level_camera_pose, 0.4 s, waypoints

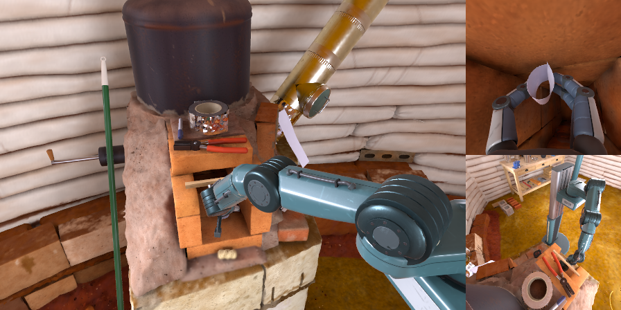R -29 705 778, 7 73 68, -99 0 10, 21, tips 0 -18 122, 10 18 123, -10 18 123. Camera 795, 0 54 84, 100 0 0
R493676445507573568401500510021t500500500i500500500m500500500

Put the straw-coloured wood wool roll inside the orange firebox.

R493676445507573568400500510032t500491501i500509500m500510500
